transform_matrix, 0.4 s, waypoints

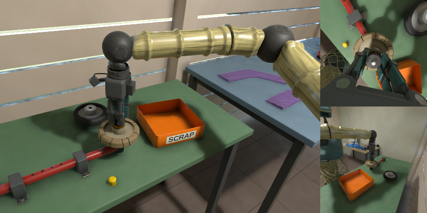R 788 -200 163, 0 0 -100, 40 -92 1, 33. Camera 347 275 628, 43 -72 -54, -82 -56 9
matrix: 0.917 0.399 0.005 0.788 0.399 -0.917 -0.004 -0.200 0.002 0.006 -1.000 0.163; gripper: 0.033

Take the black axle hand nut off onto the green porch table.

matrix: 0.324 0.946 0.006 0.787 0.946 -0.325 0.001 -0.200 0.003 0.005 -1.000 0.165; gripper: 0.013
